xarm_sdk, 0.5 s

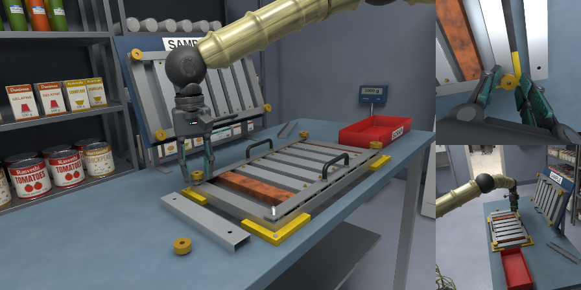R 920 16 62, 1 0 -100, 75 66 0, 39. Base. Camera 577 499 295, 48 -83 -29, -87 -48 -8
arm.set_servo_cartesian([919.6, 15.7, 62.3, 179.7, 0.5, 131.6])
arm.set_gripper_position(300)
base.move(0.0, 0.0, 0.0)

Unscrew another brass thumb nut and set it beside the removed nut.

arm.set_servo_cartesian([919.6, 16.4, 61.8, 180.0, -0.1, 68.9])
